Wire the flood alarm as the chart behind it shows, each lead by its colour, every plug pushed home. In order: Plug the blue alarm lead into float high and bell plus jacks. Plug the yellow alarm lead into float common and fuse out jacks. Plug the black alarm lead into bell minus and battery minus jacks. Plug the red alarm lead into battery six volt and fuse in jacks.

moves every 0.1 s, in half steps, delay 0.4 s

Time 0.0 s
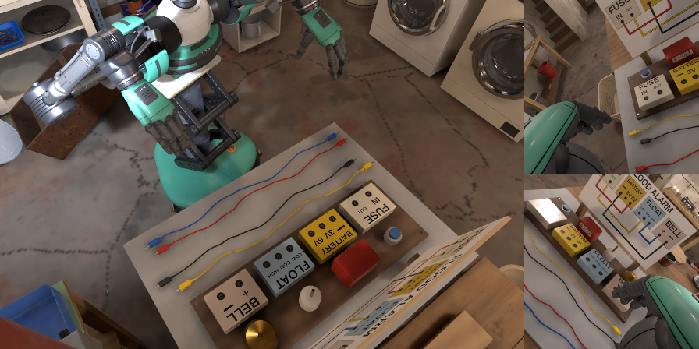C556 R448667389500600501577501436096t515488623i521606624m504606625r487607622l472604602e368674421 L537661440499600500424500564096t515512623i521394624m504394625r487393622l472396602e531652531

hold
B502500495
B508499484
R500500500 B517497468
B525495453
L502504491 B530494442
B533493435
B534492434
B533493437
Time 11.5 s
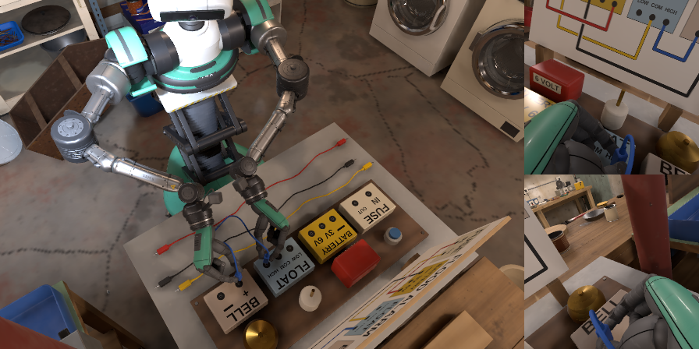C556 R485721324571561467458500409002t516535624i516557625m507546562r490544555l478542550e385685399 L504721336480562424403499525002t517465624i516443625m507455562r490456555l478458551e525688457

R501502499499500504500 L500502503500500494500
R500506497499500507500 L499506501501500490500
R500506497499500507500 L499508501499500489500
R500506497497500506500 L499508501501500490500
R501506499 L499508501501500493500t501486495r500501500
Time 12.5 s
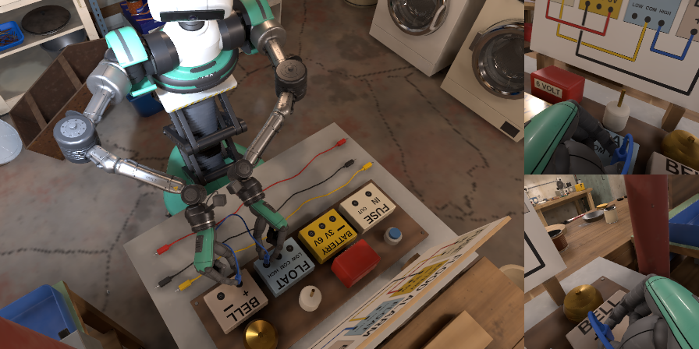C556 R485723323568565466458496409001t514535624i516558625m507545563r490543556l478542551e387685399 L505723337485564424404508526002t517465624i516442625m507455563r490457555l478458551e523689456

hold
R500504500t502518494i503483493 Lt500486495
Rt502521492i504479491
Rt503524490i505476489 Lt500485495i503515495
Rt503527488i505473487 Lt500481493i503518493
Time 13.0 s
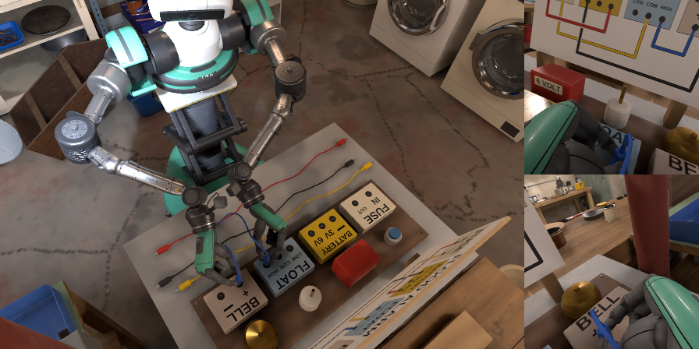C556 R485725323568565466458496409001t515535624i516558625m507545563r490543556l478542551e387686399 L505726337486564424404509525001t517465624i516442625m507455563r490457555l478458551e523690456

R500504500t504532485i506469484 L500502500t501476490i504523489
R501508499 L501506499t502473488i505526487
R501512499 L501510499t503471486i506529485
R501516499i506469483 L500514497t502469485i505530484
R501520499 L498518496
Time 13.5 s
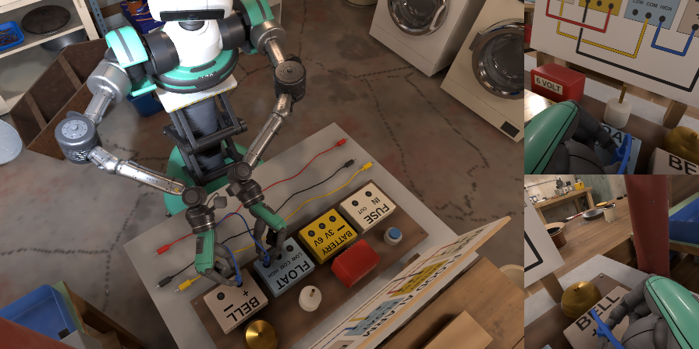C556 R485725323568565466458496409000t515536624i516557625m507545563r490543556l478542551e387686399 L504726337486564424404509526001t516464624i516442625m507455563r490457555l478458551e523690456

R503522497 L500518494
R504522498 L498520496
R504528498 L498526493
R504532498501500501500 L498530493
R504536498 L498534493
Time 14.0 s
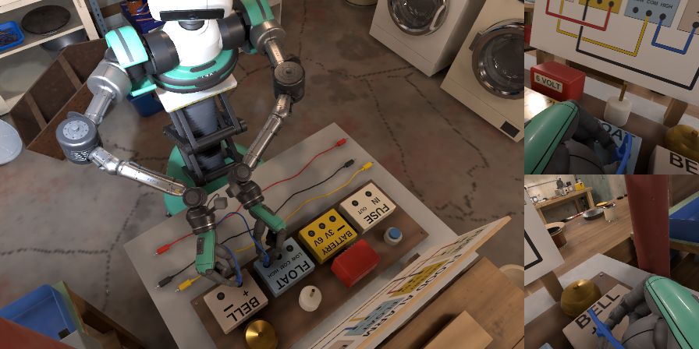C556 R485726323568565465458496409000t515536624i516557625m507545563r490543556l478542551e388687399 L504727337486563424404509526000t517464624i516442625m507455563r490457555l478458551e522691456

R504538498 L498530493t501471486
L498530493
R507532495
hold
hold
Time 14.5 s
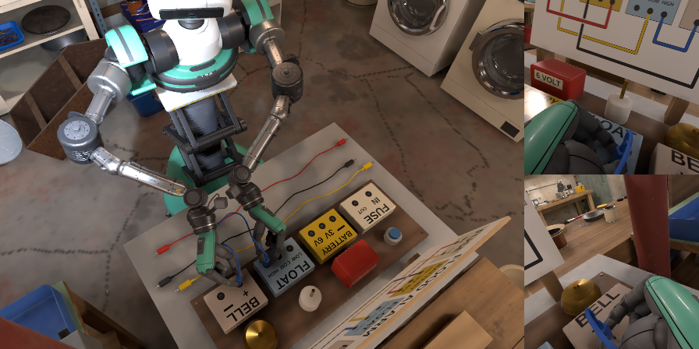C556 R485727324568564464457495410000t517536624i516557625m507545563r490543556l478542551e388688399 L504729337486563423404510525000t518463623i517442625m507455563r490457555l478458551e521692456

R504518498e500494500 L498516493
R501506499 L500506497
R501500499 L500500497
R500496500 L501496499
R499496501 L501496499t502471486
R499496501
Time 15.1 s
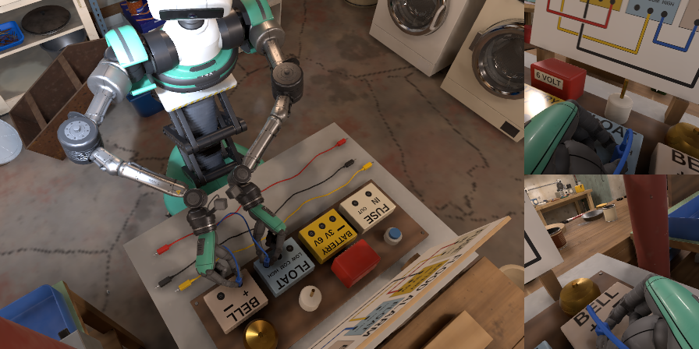C556 R485728323568564465457495410000t517536624i516557625m507545563r490543556l478542551e388688399 L504729337486563423404510525000t519462623i516441625m507455563r490457555l478458551e521692456

Rt503525489i505475488 L501498501t502474488i505528486
Rt503526489i505474488 Lt503471486i506531484
Rt504529487i506471486
Rt503524490i504477489 Lt502477490i504524489
R500498500t501508497i501492497 Lt500492497i501508497
R500500500t500499500i499500500 L501500499t500501500i500499500
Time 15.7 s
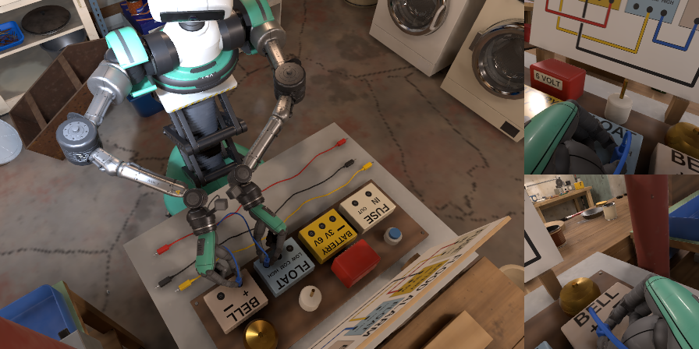C556 R485728323568565466458496410000t515536624i516557625m507545563r490543556l478542551e387687399 L504728337486564424404509526000t517463623i516442625m507455563r490457555l478458551e523691456

Rt500498500i499501500 Lt500501500i500499500
Rt501498500i500501500 Lt500501500i500498500
Rt501498500i500502500 Lt501501500i500498500
R497500503t500495500i499505499m500500502r500499501l500499501 L500500503t501505500i500495500m500500502r500501502l500501501
R490490508i499505499m500500504r500499502l500500503 L501488514t499506500i499496500m500500504
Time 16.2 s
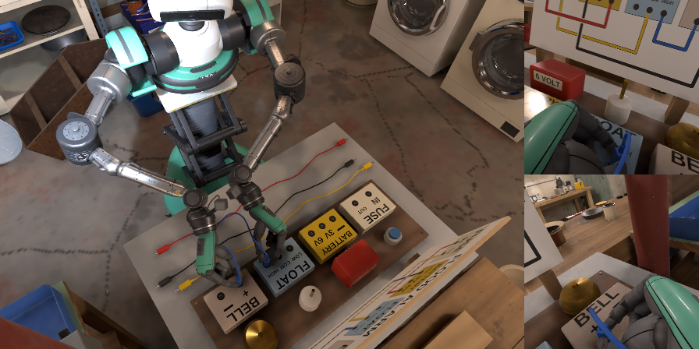C556 R485727323568565466458496409003t515534624i516559626m507545563r490543556l478542551e388687399 L504728336486564424404509526003t517465624i516440625m507455563r490457555l478458551e522691456

R481476512500498503500m500499504r500498506l500499504 L503474527501502499500m500501504r500501505l501502505e533474511
R470464521499494510500i500502500m499499507r500499504l501497504 L502458542511504494500t498502501m500501507r500501504l501501504e542450519
R463460526497490521500m499500504l501498505 L505452554522508488500r500501506l501501506e542444519
R464464527496484534500m500501504r500498503l500500503 L511454562533512479500m499499504r500501505e539444522
R470472524498478544500t500496500i500503500m500500502r500498503l500500503 L523460564541516475500t500502500i500497500m499500502r500501505l500501504e537446525
R475478518498476547500m500500502r500499503 L537466566547516472500t500503500i500496500m500500502r500500502l500500502
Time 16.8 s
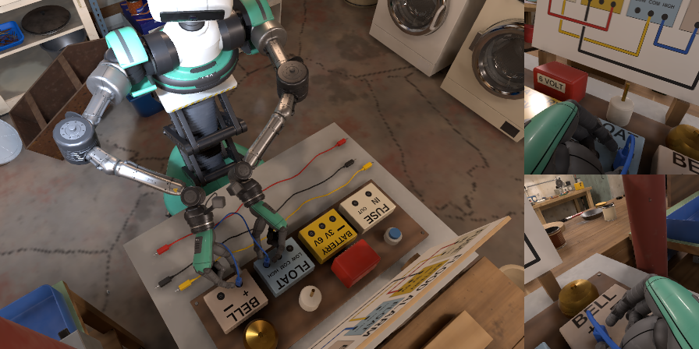C556 R483725324568565466458496409011t515529624i515565625m507544566r490541558l478542553e385686399 L505726339486564424404509526012t516471624i515435625m507455566r490458558l478460552e526689457

R477486514498476547500m500500502r500500502 L550474570547516472500i500497500m500500502r500500501
R478492512497476548500m500500502l501500501 L561484575548516471500t500502500m500500502
R479494508497476548500r500501501 L574486579547518470500
R479496505497476548500r500501501e510472501 L584490583545518471500
R479498502497476548500m500500501r500501501 L595496586546516474500
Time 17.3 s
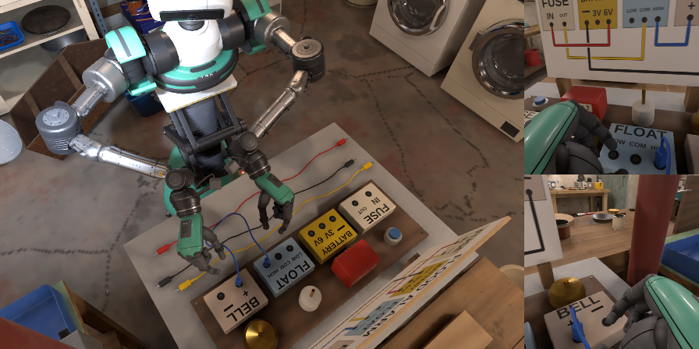C556 R474718331550582473475484405015t515526624i515568625m506544572r490539564l478539559e378678402 L510716355493584447410517539014t515473625i515433625m506456572r490460566l478461559e536675463

R480502501497476548500 L600502586546514474500
R480506498498476547500 L600506583543514474500
R477510495498476547500 L601512582539514476500
R476514494497476548500 L603514580537512477500
R477518493495476547500 L604520579536512479500
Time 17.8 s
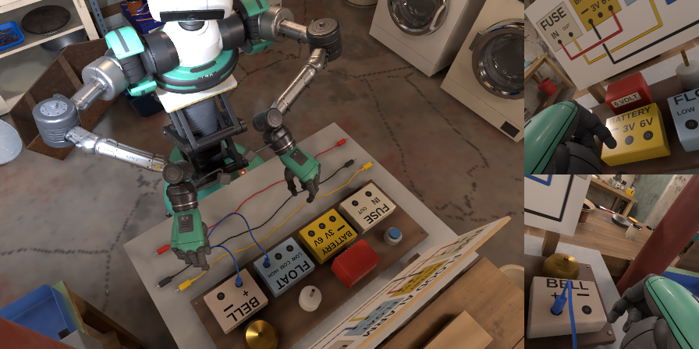C556 R467717333516596478505477403017t515525624i515569625m506544574r490540565l479539560e379672402 L530713377511598483422519560017t515475625i515431625m506456574r490460566l478461560e548666475

R477522490495476547500 L604526576534512477500
R475530488497476548500e520494496 L602536575533512479500
R477536487496478545500e522494496 L600544572533512479500
R481544488498480541500 L586556563530510482500
R484548491497482536500 L569562549525508485500
